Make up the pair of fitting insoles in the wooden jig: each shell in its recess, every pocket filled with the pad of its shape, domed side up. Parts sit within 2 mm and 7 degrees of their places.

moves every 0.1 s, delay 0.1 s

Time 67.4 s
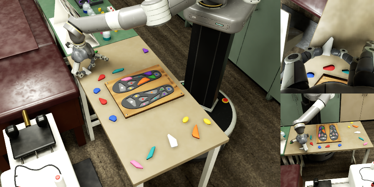C546 R427748523504600505560494580021t500475658i530619662m500520660r470621660e513644492

Ri500502498r500494504
Ri500501499r500496503
R500499500r500498502
R500492500t500503499i500501499m500496498r500496503e502499498
R501484499500499500500i500500499r500494504
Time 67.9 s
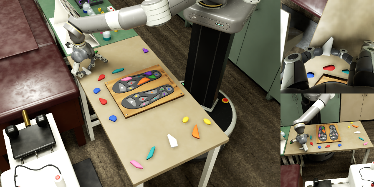C546 R427748523504600505560494580021t500476658i530615665m500520660r470614665e513644492

R505480495500493500500
R510480490500485500500i500501499r500495503
R517483485500476499500
R522486480500468499500
R525489477500462499500
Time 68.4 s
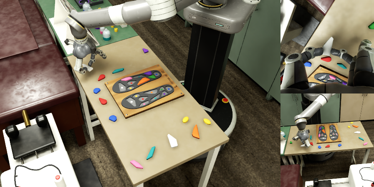C546 R430739520503600505546494588020t500476658i530610669m500520660r470608670e518635487

R528493475500459499500e526475485
R529496474501458499500e527477486
R529499474501457499500e525478489
R529500474501457498500
R529500474501457498500
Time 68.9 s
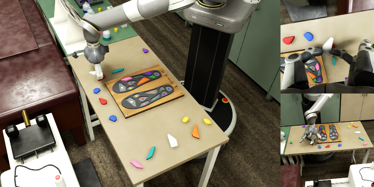C546 R447735505499600506464493593020t500476658i530610669m500520660r470606670e533621480

R528499474501458499500
R529499474501458499500
R529500474501458499500e520477500
R529500474501458499500e519478502
R529500474501458499500e516478504
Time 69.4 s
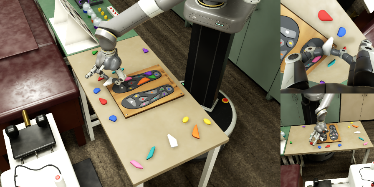C546 R461735492495600506410493544020t500476658i530610669m500520660r470606670e545607479

R528500474501458499500e514478506
R528500474500457500500e512477508
R528500475500458500500
R525500478501463500500
R521503482501470500500
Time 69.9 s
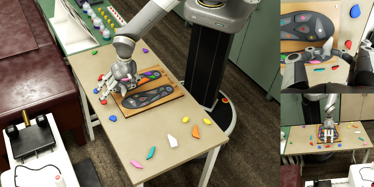C546 R479735476492600501410493456020t500476658i530610669m500520660r470606670e552595482

R515507487500478499500
R510510492500485499500
R505511495500493500500
R502510498
R500508500
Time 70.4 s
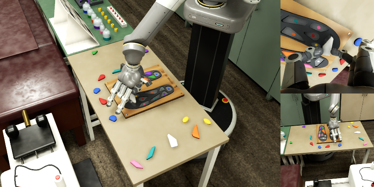C546 R486739470492600499434494426020t500476658i530610669m500520660r470606670e551593484

R499505501499500500500
R499503501
R500501500
hold
hold
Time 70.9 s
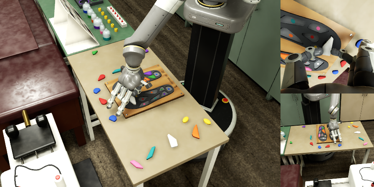C546 R486742470491600499434493426020t500476658i530610669m500520660r470606670e549594484

hold
R500503500502501501500
R501505499504502502500
R501505498
hold
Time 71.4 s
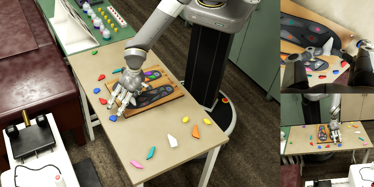C546 R486743469490599502432495427020t500476658i530610669m500520660r470606670e552596481

R500501500
R501501500
R501503500498500498500
R499503500496500495500t500502499i500503498m500497499
Rt500501500i500501499m500499500
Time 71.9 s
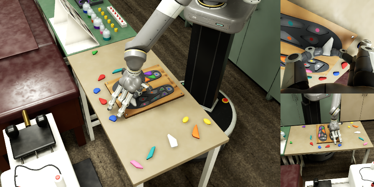C546 R487745469492600500432495427020t500476658i530610669m500520660r470606670e551597481

Rt500499500i500501500m500501500
Rt500497500m500502500
Rt500496500i500499501m500504500
Rt500497500i500502498m500504500r500504497
Ri500508494r500511493
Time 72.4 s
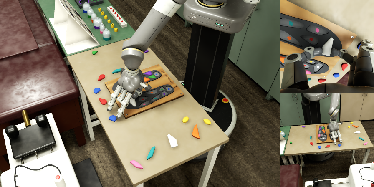C546 R486745469494600499432495427025t500474658i530610669m500522660r470606670e548596483

Ri500512491m500502500r500513491
Ri500511491r500512491
Rr500508493
Ri500505496r500506495
Ri500505496
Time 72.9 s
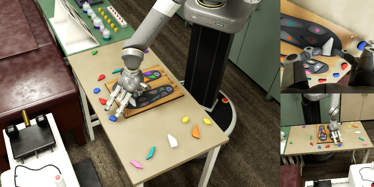C546 R486745469494600499432495427029t500472658i530620661m500525660r470622659e548596483

hold
R500498501t500505500m500496500
R500492501m500495500
R501485498499501500500t500505500m500495500e509492501
R503480489499505500500t500504500m500496500e517493497
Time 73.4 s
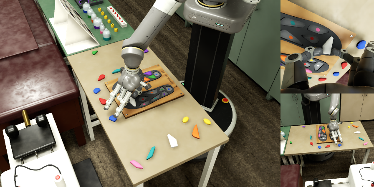C546 R486743469494600499432495427024t500475658i530623659m500522660r470624657e548595484

R507481478500510500500
R511487466500515500500t500501499i500501499m500495498r500499501
R514494456500520500500t500501500i500502498m500499500r500501500
R516497447500525500500t500501499i500501499m500496498r500499501
R519500442500527500500t500501500i500503497m500502501r500500499
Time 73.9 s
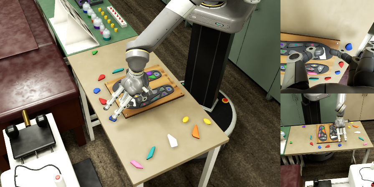C546 R491735455494600499417494445015t500479658i530622659m500517659r470624657e562597478

R519501441499527500500
R519501441498528500500r500503497
R519500441498528500500i500504496
R519501442499527500500r500505496e515540487
R516504448499524501500r500505496
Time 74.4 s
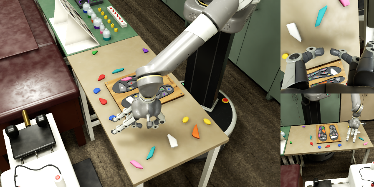C546 R501735423494600501400494495016t500479658i530622659m500518660r470621660e576615468

R513507457499520501500r500503497
R509509469498514500500
R506511480498509500500
R502510490498505500500r500503497
R500508497
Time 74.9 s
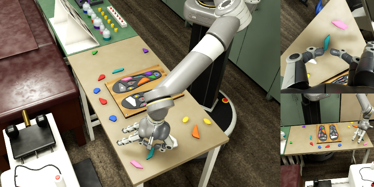C546 R509740401494600503405493530016t500479658i530622659m500518660r470622660e577632464

R499505500
R499503501
R500501501500500500500
R500500500
hold
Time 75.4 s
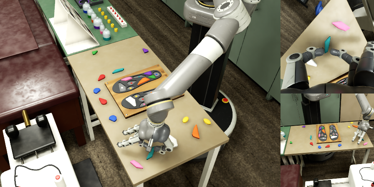C546 R509742401494600502405494530016t500479658i530622659m500518660r470622659e577634464

hold
hold
hold
R500500501
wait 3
R499506500
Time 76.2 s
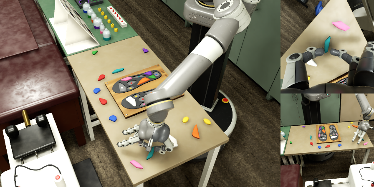C546 R509742401494600502405494530016t500479658i530622659m500518660r470622659e577634464

R498511500
R499513501
R500511501
R500508500
hold
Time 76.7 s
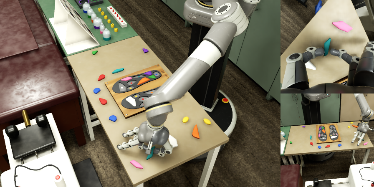C546 R508747401494600502405494530016t500479658i530622659m500518660r470622659e576637464

R500501500
Rt500504500i500503498m500496500r500503498
Rt500505500m500495500
Rm500495500
Rt500504500m500495500
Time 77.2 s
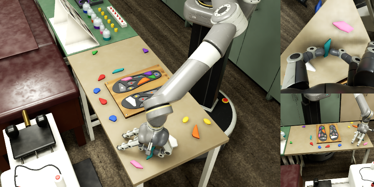C546 R508748401494600502405494530013t500481658i530623658m500517660r470623658e575638464

Rt500499500m500498499
Rt500500499i500496504m500497498r500496504
Ri500493506r500494505
Rt500502499i500493506m500497499r500493506
Ri500496503
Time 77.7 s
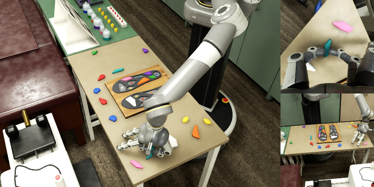C546 R508748401494600502405494530008t500482658i530622659m500514660r470622659e575638464

Ri500496503r500495504
Ri500496503
R500499500i500495503m500496498r500496503
R500492500t500503499i500495503r500497502
R500484501500499500500i500494504m500495498r500496502
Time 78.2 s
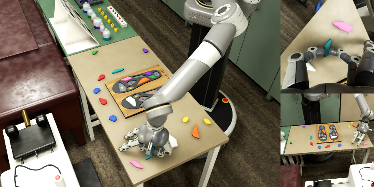C546 R508748401494600502405494530008t500483658i530615665m500514660r470615665e575638464

R499479510500494500500i500495504r500496503
R497480522501487500500i500495503r500495503
R495482535501480500500i500496502r500495503e510466505
R494485545501474500500r500497502
R494489554501470500500t500503498r500498501
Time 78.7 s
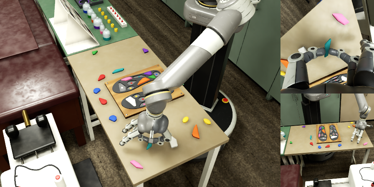C546 R507738410494600501401494512008t500483658i530606670m500514661r470608670e579624465

R493493559502467500500
R493496561502465500500
R493499561502465500500
R493500561502466500500e473464522
R492499561502466500500
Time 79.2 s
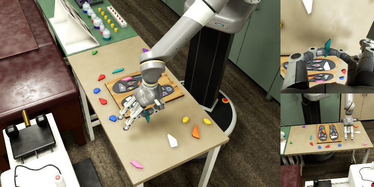C546 R503735442493600498413493450007t500483658i530606670m500514661r470606671e573599475

R493499560502465500500
R493500560502465500500
R493500557502468500500
R493499554501470500500
R494499551501471500500
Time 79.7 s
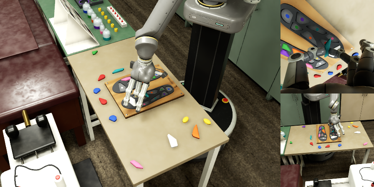C546 R499735475494600496462494408007t500483658i530606670m500514661r470606671e552581493

R494500548501472501500
R494500546501474501500
R494501544500475500500
R495504541500477499500
R496507531500483500500
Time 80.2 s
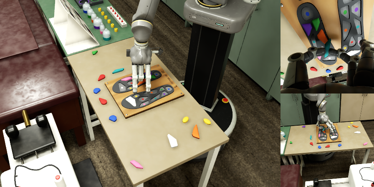C546 R496735501495600494515495401007t500483658i530606670m500514661r470606671e532573517

R498510520500489500500
R499511509
R500510503
R500508500501500500500
R500505500
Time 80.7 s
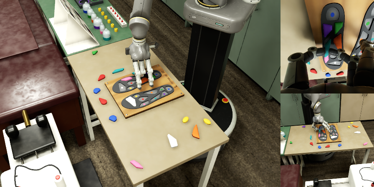C546 R494739511497600493533494406007t500483658i530606670m500514661r470606671e521576526

R500503500
hold
hold
hold
hold
R501504500498500500500
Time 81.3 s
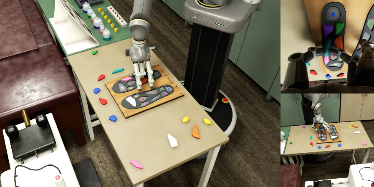C546 R494741511497600494533495406007t500483658i530606670m500514661r470606671e520577525

R501507500496501501500
R500506501
R499503500498500500500
R501502499
R502501501
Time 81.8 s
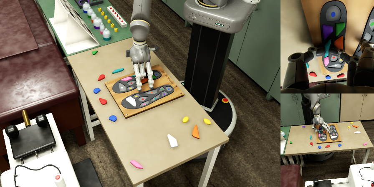C546 R495744511496599490533492406007t500483658i530606670m500514661r470606671e515579531

R501502501501500497500
R499502500502500494500t500502499m500497498e505504481
Rt500501500m500499500
Rt500499500m500501500
Rt500498500m500502500
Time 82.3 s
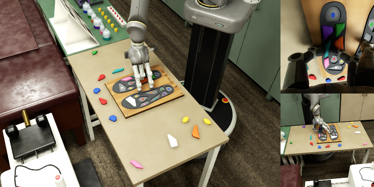C546 R495745511502600491532491406008t500483658i530606670m500514661r470606671e516580528

Rt500496500m500504500
Ri500504497m500505500r500504497
Rt500498500i500511493m500503500r500511493
R500500500i500514491r500513491
Ri500513491r500513491
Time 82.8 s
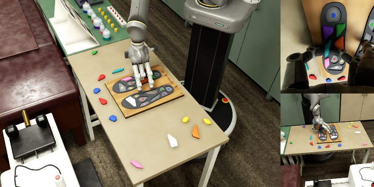C546 R495745511502600491532491406015t500479658i530612666m500518661r470612667e516580527

Ri500509493r500509493
Rr500506495
Ri500503497
Rr500502498
R500499500t500497500i500501499m500504500r500503497
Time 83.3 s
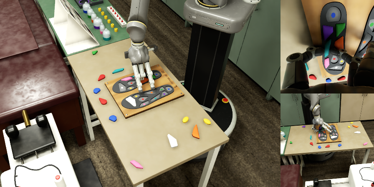C546 R495745511502600491532491406016t500479658i530623658m500518661r470622659e516580527

R500492500t500491500m500509500
R499484499500501500500
R491480496501504500500r500504496
R481481491501509500500m500502499
R469487485500514499500
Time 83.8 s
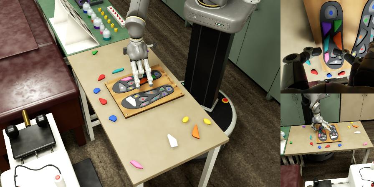C546 R493739511501600492530492405031t500472658i530624657m500527661r470622660e521576526

R458493482501518499500
R451498478501521500500
R447500475501523500500
R445500476501524500500
R446500476501523501500
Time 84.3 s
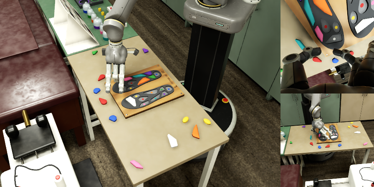C546 R467735498500600493489493401033t500470658i530624657m500527660r470622659e523583513

R452503478500520501500e492532477
R460506482500517501500
R471510487500513501500
R481511492499508501500
R491511497499504501500
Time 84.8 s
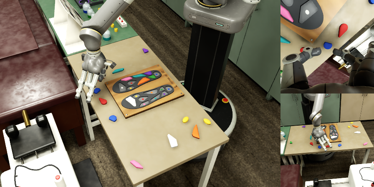C546 R445738488498600495458495410033t500470658i530624657m500527660r470622659e519600501

R497509500
R500505500
R501503500
hold
hold
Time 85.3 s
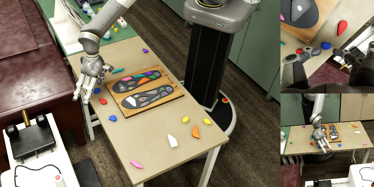C546 R444741488497600495456494411033t500470658i530624657m500527660r470622659e517604500

hold
R500506501
R500513501
R500514501
R500511500
R501507500
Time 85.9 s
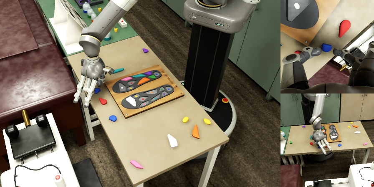C546 R443746488497600495456494411033t500470658i530624657m500527660r470622659e515607500

R500504500
hold
hold
Rt500506500m500496500r500503497
Rt500507500m500495500
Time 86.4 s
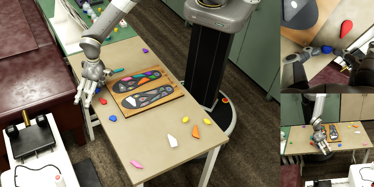C546 R444748488497600495456494411033t500470658i530624657m500527660r470622659e514608500

hold
Rm500495500r500503497
Rt500500499i500498502m500497499r500502498
Ri500494505r500500499
Ri500493506r500499501
Ri500493505
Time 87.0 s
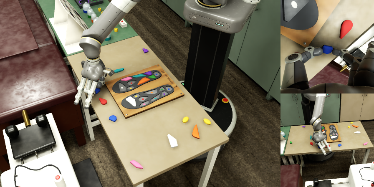C546 R444748488497600494456494411026t500474658i530623659m500524661r470620661e514608500

Rt500502499i500494504m500497499r500501499
hold
hold
R500492500i500497502m500496498r500497502
R502483501500501499500t500503499i500496503r500494504
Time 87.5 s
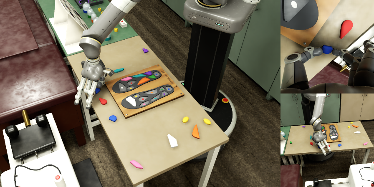C546 R444748488497600494456494411026t500474658i530614665m500524660r470619662e514608500

R510479504500507499500i500496503r500493505
R520481507500515499500i500495503r500492505
R531483510499523499500i500495503r500493505e525476492
R540486515499530499500i500496503r500494504e530474491
R547489518499536499500i500497502
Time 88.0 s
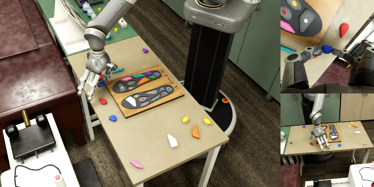C546 R452738491497600494437493422026t500474658i530608669m500523660r470609668e522598499

R551493519499540498500
R554497520498542498500
R554500520498541499500
R554500520498541499500e528484496
R554500520498541499500
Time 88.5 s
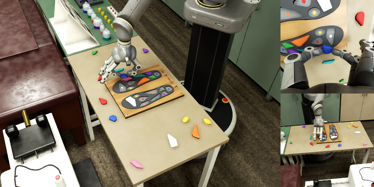C546 R480735502493600494401493488026t500474658i530605671m500523660r470606671e538584498

R554501520499541500500
R553501520499540500500
R547502517498535500500
R539504514499530500500
R528508510500522500500
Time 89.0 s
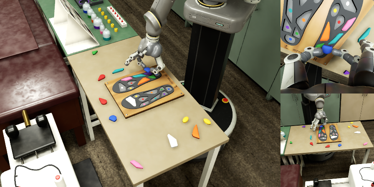C546 R508735513489599496420493560026t500474658i530605671m500523660r470606671e552576497

R519511507500514500500
R509511504500506500500
R502510502500501500500
R500508500
R500505499
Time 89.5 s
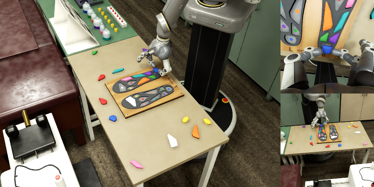C546 R517740517488599499437493578026t500474658i530605671m500523660r470606671e558582490

R500503500
hold
hold
R500500500
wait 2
R501503499499501501500
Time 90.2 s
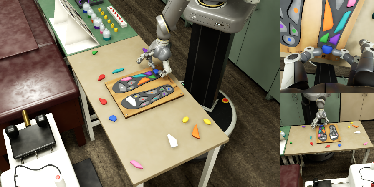C546 R517742516488599499437493577026t500474658i530605671m500523660r470606671e557584488

R501505499499501502500
R500504499500500502500
R500503500
R501502501
R502502501500500499500
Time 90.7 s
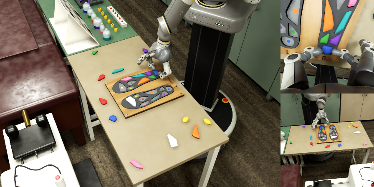C546 R517744516486599498438492578026t500474658i530605671m500523660r470606671e560588484

R502502500503500495500
R500502499506500492500t500502499r500499500
R496500499505500494500t500501499m500498499
Rt500499500m500501500r500501500
Rt500498500m500502500r500501500
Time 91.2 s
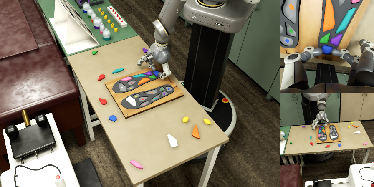C546 R518745516493600504437493578026t500474658i530605671m500523660r470605671e551584491

Rt500496500m500504500
Rt500497500i500506496r500505496
Ri500512492r500512492
Ri500513491r500514490
Ri500511492r500512491
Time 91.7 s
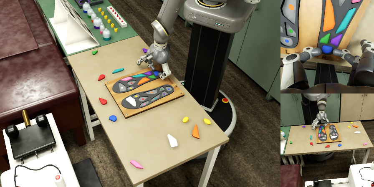C546 R518744516494600505437493577033t500471658i530610668m500527660r470611668e550583492

Ri500508494r500506494
Ri500506495r500505496
Ri500504497r500505496
Ri500503498
Rt500503500m500497500
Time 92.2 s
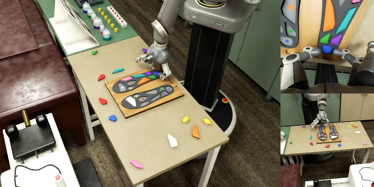C546 R518744516494600505437493577034t500470658i530623658m500527660r470621660e550583492

R499494500t500502499i500499500m500497499r500501499
R499486500t500502500i500499500m500498500
R492482500500498500500t500502499i500499501m500496499r500499501
R483482500500495500500t500501500i500502499m500499500r500500499
R470486499500492500500t500502499i500500501m500496499r500499501
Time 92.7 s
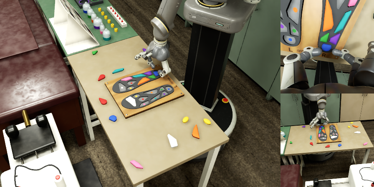C546 R516739516494600504436493577029t500472658i530624657m500525660r470625657e550577497

R458492498501489499500t500501500i500499500m500501500r500501499
R449497498501486499500i500499500
R442499498500484500500i500501499m500502501
R439499498500484500500
R439500498500484500500
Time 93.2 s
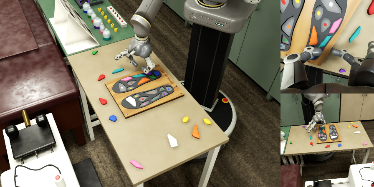C546 R492735515494600503420493560027t500473658i530624657m500524659r470625657e543580499

R440500497500484500500
R440500497500484500500
R445501498500485500500
R453504498500487500500
R465508498500490501500
